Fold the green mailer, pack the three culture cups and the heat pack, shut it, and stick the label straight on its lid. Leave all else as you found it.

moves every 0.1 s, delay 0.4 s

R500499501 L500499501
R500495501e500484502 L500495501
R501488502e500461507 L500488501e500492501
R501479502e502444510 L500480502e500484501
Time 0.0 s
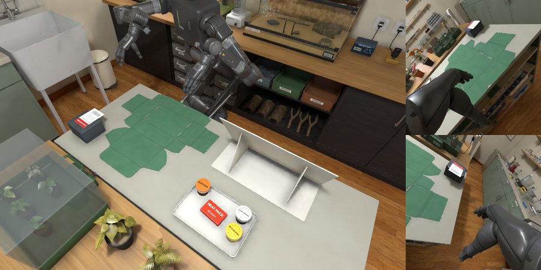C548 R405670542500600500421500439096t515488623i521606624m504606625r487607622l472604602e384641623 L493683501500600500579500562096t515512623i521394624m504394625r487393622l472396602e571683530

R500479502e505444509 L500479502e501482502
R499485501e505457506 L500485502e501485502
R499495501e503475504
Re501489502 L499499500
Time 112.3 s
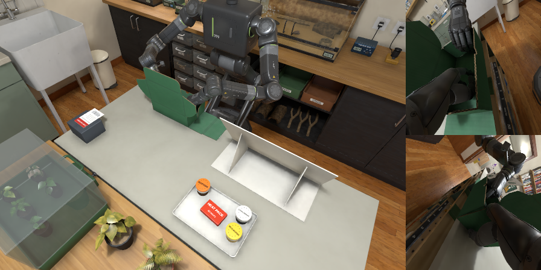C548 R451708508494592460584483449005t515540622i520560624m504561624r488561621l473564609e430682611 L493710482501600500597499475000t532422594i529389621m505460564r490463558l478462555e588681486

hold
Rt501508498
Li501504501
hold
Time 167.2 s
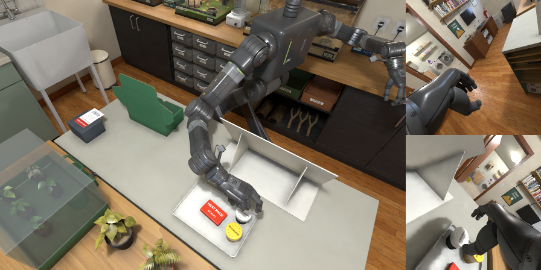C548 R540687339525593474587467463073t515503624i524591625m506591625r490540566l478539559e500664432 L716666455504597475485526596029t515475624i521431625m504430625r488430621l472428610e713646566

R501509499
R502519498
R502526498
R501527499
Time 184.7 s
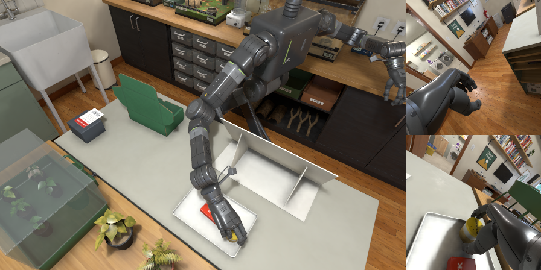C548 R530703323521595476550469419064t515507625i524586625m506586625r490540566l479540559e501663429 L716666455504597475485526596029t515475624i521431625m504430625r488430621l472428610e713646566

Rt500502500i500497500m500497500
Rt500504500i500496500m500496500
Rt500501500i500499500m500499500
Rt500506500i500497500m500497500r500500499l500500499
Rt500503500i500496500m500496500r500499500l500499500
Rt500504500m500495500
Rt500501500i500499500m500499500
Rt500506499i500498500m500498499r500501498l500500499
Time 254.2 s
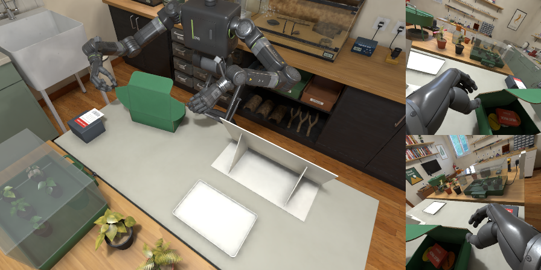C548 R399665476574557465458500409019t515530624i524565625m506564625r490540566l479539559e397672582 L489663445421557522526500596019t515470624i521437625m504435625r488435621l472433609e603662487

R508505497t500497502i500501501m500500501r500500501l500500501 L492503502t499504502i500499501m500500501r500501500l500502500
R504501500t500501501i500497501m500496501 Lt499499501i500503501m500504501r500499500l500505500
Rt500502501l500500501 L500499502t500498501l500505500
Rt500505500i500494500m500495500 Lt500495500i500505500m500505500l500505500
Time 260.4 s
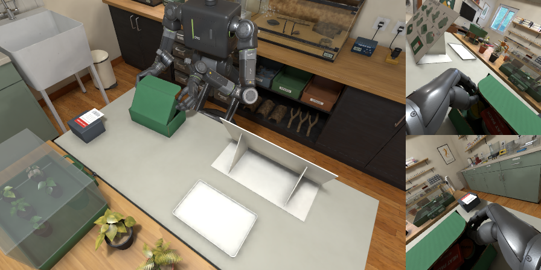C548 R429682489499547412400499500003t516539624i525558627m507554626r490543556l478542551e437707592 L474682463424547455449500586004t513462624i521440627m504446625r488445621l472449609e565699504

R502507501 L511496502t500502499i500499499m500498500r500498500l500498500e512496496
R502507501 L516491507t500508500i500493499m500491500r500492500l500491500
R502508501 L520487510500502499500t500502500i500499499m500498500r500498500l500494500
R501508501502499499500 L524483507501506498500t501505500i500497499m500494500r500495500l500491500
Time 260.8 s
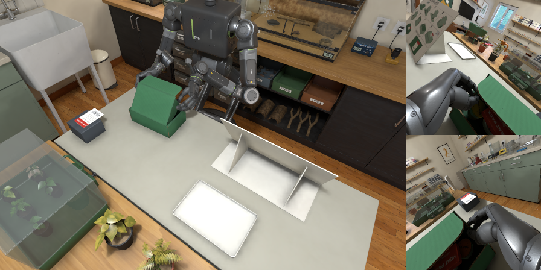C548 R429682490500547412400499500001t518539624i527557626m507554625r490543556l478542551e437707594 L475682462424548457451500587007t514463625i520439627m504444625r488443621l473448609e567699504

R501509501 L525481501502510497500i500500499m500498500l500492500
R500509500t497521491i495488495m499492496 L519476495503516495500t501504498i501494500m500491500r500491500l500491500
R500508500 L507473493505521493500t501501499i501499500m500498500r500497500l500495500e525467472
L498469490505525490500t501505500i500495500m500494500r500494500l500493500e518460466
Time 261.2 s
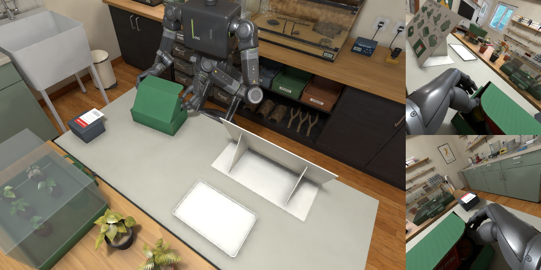C548 R429684490500547412400499499000t519539624i526555626m507553624r490543556l478542551e438708595 L481678465423548459453500588019t514472625i520436626m504439625r488439621l473441609e574697502

R499506499 L495469489505528488500t500502500i500498500m500497500r500497500l500495500e514458467
Ri498489496m499492496 L493472491503529488500t500508500i500492500m500491500r500492500l500491500e510460472
L491476493502529488500t500502500i500498500m500497500r500498500l500498500
L483479498500529487500t500506500i500493500m500494500r500494500l500494500
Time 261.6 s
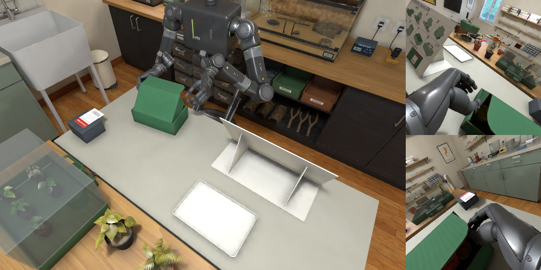C548 R430685491500547412400500500000t519539624i524555626m507553625r490543556l478542551e438708596 L487670464420556479473498596026t515475624i521433625m504434625r488432621l473432609e584685493

L474482504499528485500t500502500i500498500m500498500r500498500l500498500
L465485511498528484500t500507500i500492500m500493500r500492500l500493500
Rt497521491i498490496 L459486514497527484500t500502500i500498500m500498500r500498500l500498500
L456489517496526486500t500507500i500493500m500494500r500494500l500494500
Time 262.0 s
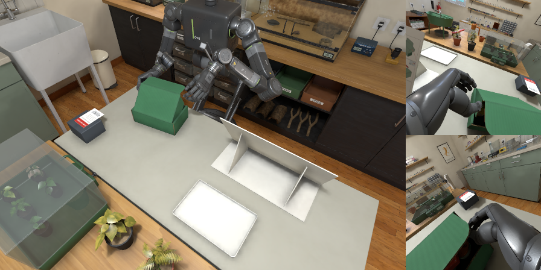C548 R430686491500547412400500500000t518539624i524555626m506553625r490543556l478542551e438708596 L485660462428569510510496599037t515480624i521428625m504427625r488427621l473425609e585671483

L455492520495524487500m500495500r500495500l500495500
L458497520495521490500
L461502520495518493500
L465508518495515495500
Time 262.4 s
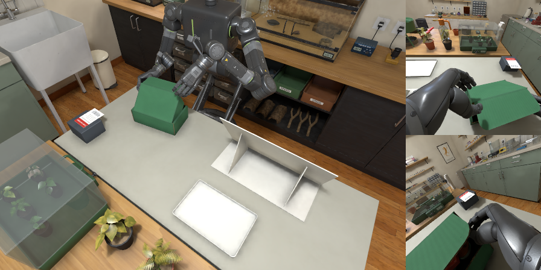C548 R429686491500547412400500500000t518539624i524554626m506552625r490543556l478542551e438708596 L473655466452582531545493589048t515484624i521422625m504422625r488421621l473419609e566662473

Rt496521491m499493497 L466513519495513497500
L468517518495510499500
L471520518495507501500
L481514511
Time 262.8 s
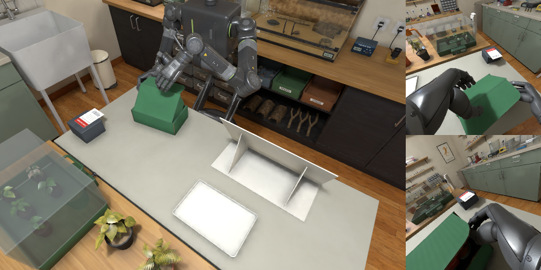C548 R429686491500547412400500500000t518539624i525554626m506552625r490543556l478542551e438708596 L458655474472589536567491574057t515489624i521417625m504417625r488416621l473414609e549657472

L492506506498501501500
hold
Rt495521491i497491497
L500499500500500500500
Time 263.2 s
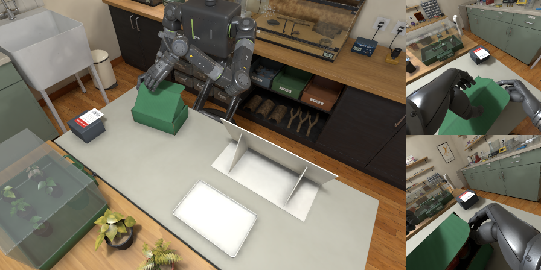C548 R429686491500547412400500500000t518539624i525554626m506552625r490543556l478542551e438708596 L446662481478592533576494565057t515489624i521417625m504417625r488416621l473414609e541659474

L500499500
Rt497530485i497486494m499489494 L501501501500499500500
Rt498533482i497484493m499487492 L502504504500497500500
Rt498534482 L504508506499495500500
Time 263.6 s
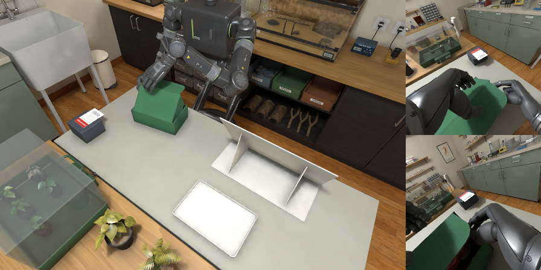C548 R429686491500547412400500500000t517539624i524555626m506552625r490543556l478542551e438708596 L445662481478592532576495565057t515489624i521417625m504417625r488416621l473414609e541659474

L504509507499494501500
Rt497518492i497493497m497492496 L505509507499494501500
R502501500t499500500i499500500m497499500 L504508507499495501500
R502500501i499501500 L503506506499496500500
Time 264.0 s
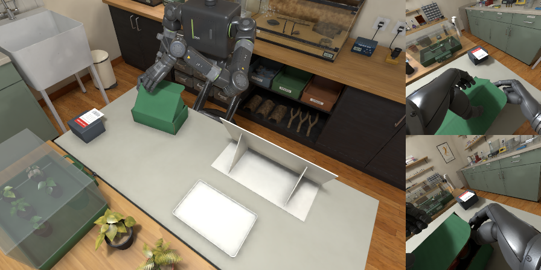C548 R429686491500548412400500500000t518539624i526553626m509552625r490543556l478542551e438708596 L446664482477592531574496567057t515489624i521417625m504417625r488416621l473414609e542660475

R501499503t499499500i499501500m499501500e495499502 L502504503
R501495507t499501500i499500500m499500500e494499504
R501492514t500500499i499500500m499501500
R498489521501498500500t500497499i500504500m499505500 Lt500501501
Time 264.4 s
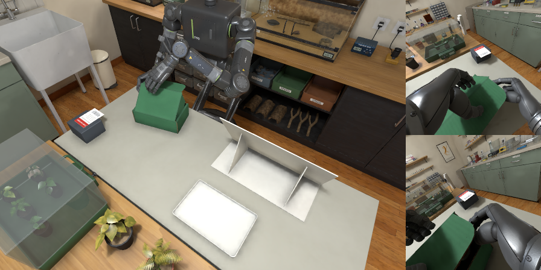C548 R429686491501548412400500500000t518538624i525555626m507552625r490543556l478542551e438708596 L447667484474592528569498572057t515489624i521417625m504417625r488416621l473414609e543663475

R492488524502495500500t499490499i500511499m500512500r500500503l500498503
R488489520504490501500t498496499i500505499m501506500
R489493512507484502500t498493500i500507499m501508500r500499503e462483519 Lt499500500
R491495502509478503500i500503500r500497504l501499505e454476513
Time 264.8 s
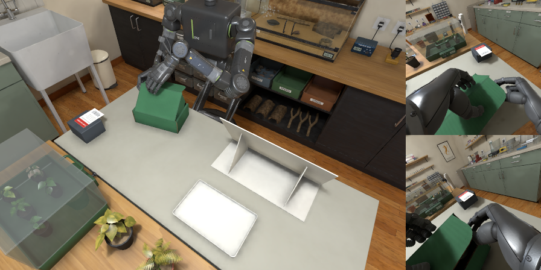C548 R429684495502549413400500498005t517535624i524556626m505554625r490543556l478542551e436708599 L447668484474592528568497573057t516490624i521417625m504417625r488416621l473414609e543663476

R492497492511474505500t499494500i500507500m500508500r500497504
R492499485513472506500m500505500r500498504
R492500482513472507500i499504500m500504500r500500502l500500502
R493500481513472507500t500497500i499503500m500503500r500500502l500500502
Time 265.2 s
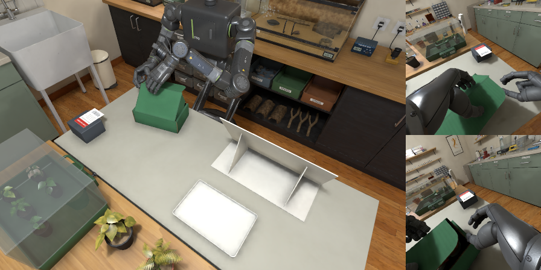C548 R426682501517556419402499479022t515528624i524565625m506564625r490541560l478540554e423702606 L447668485474593528568497573058t515490625i521417625m504417625r488416621l473414609e543663476

R493501480513472507500r500500502 L501499501t500499499
R494501479513472508500t500497500i500502500m500503500r500500502
R494502478513472508500 Lt500498499
R497504481511476507500t500497500i500502500m500502500r500501501
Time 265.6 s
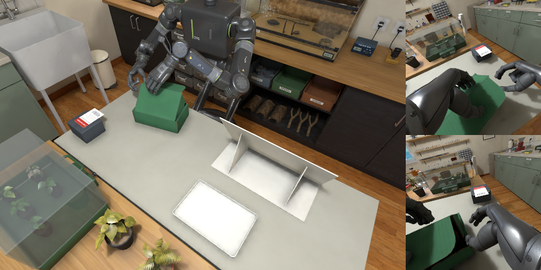C548 R423683495538571440417498444032t515524624i524570625m506570625r490540564l478539559e407690603 L447668485474593528568497573059t515491625i521417625m504417625r488416621l473414609e543663476

R502506487507483504500
R507510492504491502500t500498501i500502500m500502500
R509511495m500501500 Lt499499501
R508511497 Lt499499501
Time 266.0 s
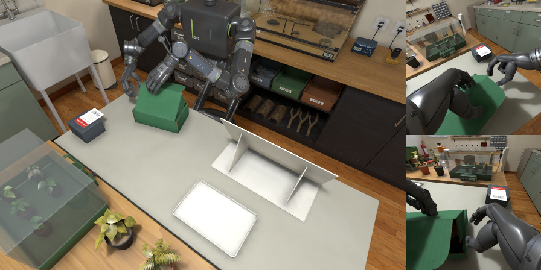C548 R421684488547583469442503419037t515521624i523572625m506573625r490540566l478539559e399678593 L447668485474593528568497573058t515490624i521417625m504417625r488416621l473414609e543663476

R505510499
R503508500
R503509500
R503510499
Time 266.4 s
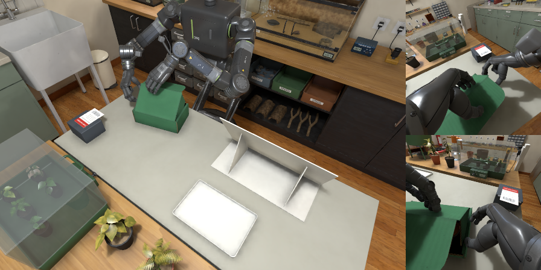C548 R423689486548585476449505414041t515519625i523574625m506575625r490540566l478539559e400679590 L447668485474593528568497573057t515489624i521417625m504417625r488416621l473414609e543663476

hold
Rt497501500 Lt501500500
Rt496502500
hold
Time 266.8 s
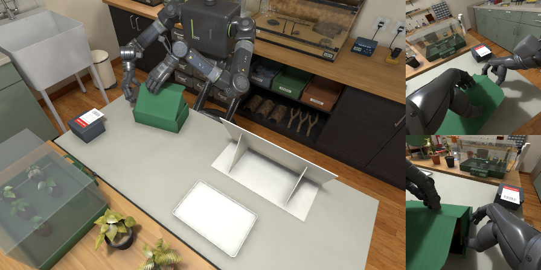C548 R423689486548584476449505414041t517518624i523574625m506575625r490540566l478539559e400679590 L447668485474593528568497573057t514489625i521417625m504417625r488416621l473414609e543663476

Rt495502500
Lt500501500
Rt495503500 L501500498
Rt494503500 L502500497t500501499
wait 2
Lt499500500
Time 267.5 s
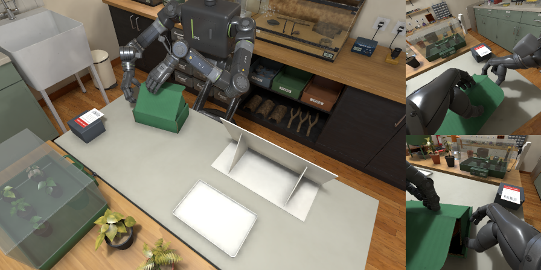C548 R423689486549584476449505414042t517518624i523574625m506575625r490540566l478539559e400679590 L447668485474593528568498573057t515489625i521417625m504417625r488416621l473414609e543663476

Rt494503499
hold
Rt493504499 L500502502495498502500
Rt493504500 L499504505489495504500
L499507506486494505500
L498507505486495506500t499499501
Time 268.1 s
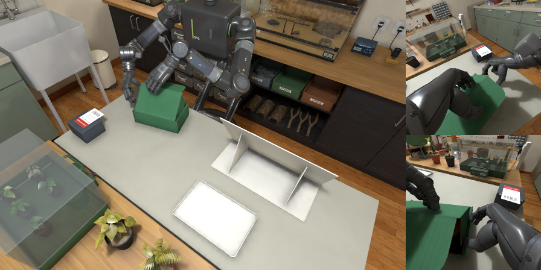C548 R423689486549584476449505414041t516518624i523574625m506575625r490540566l478539559e400679590 L447668484474593528568497573058t516490624i521417625m504417625r488416621l473414609e544663475

Rt493504500 L499508503487497506500
L499509501487498505500e507506502
L499511497488499505500
L499511494489499505500t501500500
